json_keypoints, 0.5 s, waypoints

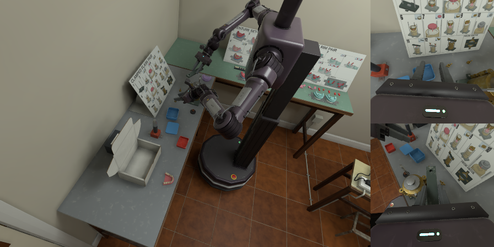R 443 -128 179, 34 62 -71, 88 -47 0, 28. L 477 144 157, 75 -18 -64, -23 -97 0, 37. Base. Camera 233 1018 1039, 12 -61 -78, -95 -30 8
{"right": {"points": [402.8, -202.6, 264.0, 422.0, -116.5, 179.3, 463.9, -138.9, 179.4]}, "left": {"points": [387.7, 165.6, 234.4, 470.9, 116.6, 157.6, 483.8, 172.2, 157.3]}, "base": [0.0, 0.0, 0.000]}

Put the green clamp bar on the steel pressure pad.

{"right": {"points": [399.5, -157.8, 289.5, 401.6, -72.5, 204.5, 421.4, -75.4, 204.5]}, "left": {"points": [387.5, 165.6, 234.3, 470.6, 116.5, 157.5, 483.6, 172.1, 157.2]}}
